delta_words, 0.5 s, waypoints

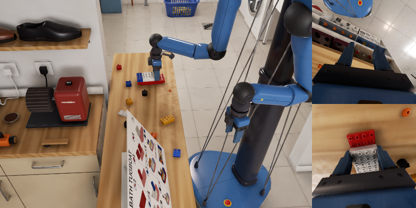R -2 989 1365, 0 100 0, 13 0 -99, 63. L 311 877 794, 0 100 0, 33 0 -94, 49. Base. Camera 1034, 0 67 75, 100 0 0

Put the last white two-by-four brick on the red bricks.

R right 1 up 1 near 1 tipaway 0 open 15 L right 1 B500500500
